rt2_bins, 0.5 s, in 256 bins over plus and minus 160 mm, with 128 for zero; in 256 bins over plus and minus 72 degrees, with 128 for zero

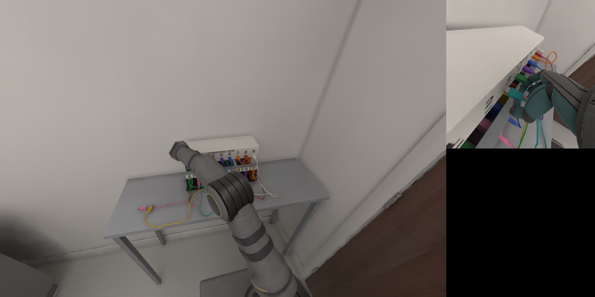R 592 110 1026, 38 3 -92, 2 -100 -2, 5, tips 15 26 91, 17 49 92, 5 38 53. Base. Camera 25 141 1543, 79 -17 -59, -21 -98 0

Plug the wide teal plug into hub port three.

0 127 128 128 128 128 128 255 128 128 127 128 128 128 128 128 128 128 128 128
